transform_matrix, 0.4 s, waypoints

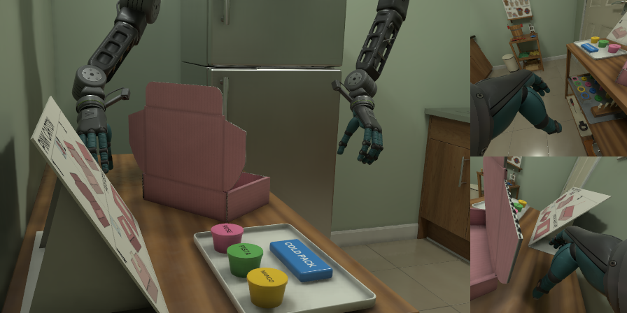R 202 -334 96, 21 15 -97, 97 -17 18, 96, tips 15 -12 123, 21 106 124, 4 106 125, -13 107 122. L 159 299 88, 6 -43 -90, -99 -15 0, 74, tips 15 -2 125, 21 -91 126, 4 -91 125, -13 -92 122. Base. Camera 1277 -363 365, -93 28 -23, 29 96 2
right matrix: 0.133 0.969 0.206 0.202 0.974 -0.167 0.154 -0.334 0.184 0.180 -0.966 0.096; gripper: 0.096; thumb: 0.015 -0.012 0.123; index: 0.021 0.106 0.124; middle: 0.004 0.106 0.125; ring: -0.013 0.107 0.122
left matrix: 0.134 -0.989 0.063 0.159 -0.888 -0.148 -0.435 0.299 0.439 0.002 -0.898 0.088; gripper: 0.074; thumb: 0.015 -0.002 0.125; index: 0.021 -0.091 0.126; middle: 0.004 -0.091 0.125; ring: -0.013 -0.092 0.122
base: 0.000 0.000 0.000

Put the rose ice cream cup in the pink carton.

right matrix: 0.133 0.969 0.206 0.202 0.974 -0.166 0.154 -0.334 0.184 0.180 -0.966 0.096
left thumb: 0.015 -0.002 0.124
base: 0.012 0.000 -0.094
